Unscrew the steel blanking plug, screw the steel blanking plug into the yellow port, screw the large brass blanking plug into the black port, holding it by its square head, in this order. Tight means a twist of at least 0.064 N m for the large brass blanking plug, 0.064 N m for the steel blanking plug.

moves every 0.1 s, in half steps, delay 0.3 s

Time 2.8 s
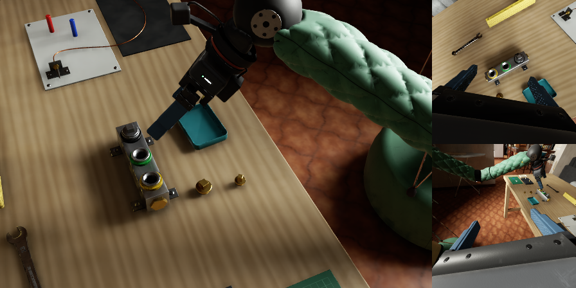C550 R545609513513538408406474476110e602675628 L484641381437577489524533592110e632650364

L489500504
L497498501
hold
L502498501
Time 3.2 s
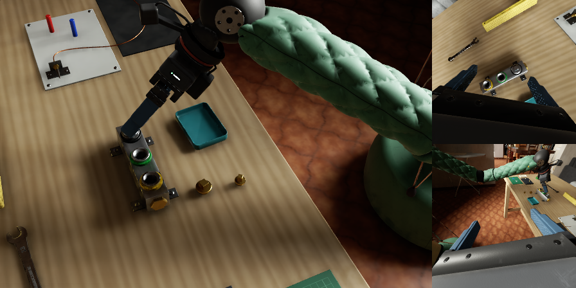C550 R545609513513538408406474476110e602675628 L474645385439578484522536591110e623648370

hold
hold
hold
hold
hold
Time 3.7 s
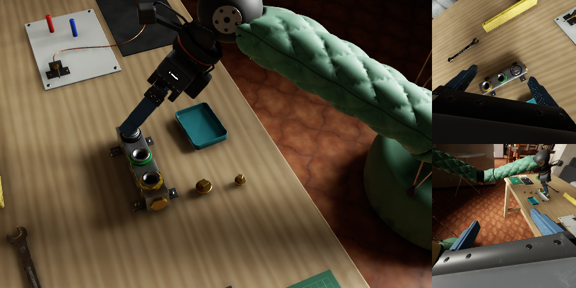C550 R545609513513538408406474476110e603675628 L473645385439577484522536591110e623648370

L505494498
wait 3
L499500502496508491460
L497504505492518480460
R502498501 L495508506489524472460
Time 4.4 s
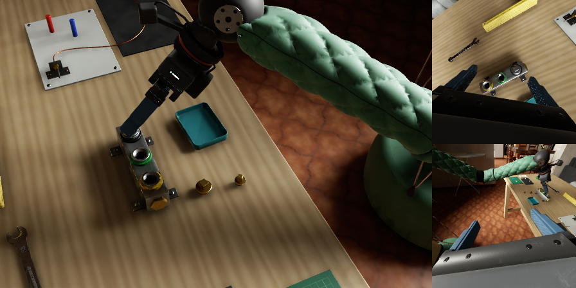C550 R545609513513538408406474476110e602675628 L474645385439577484522536591110e623648370

L494510508490530466460e447454521
L493508510491534464460e444452528
L493508510491536464462e440448530
L494508508496536464500
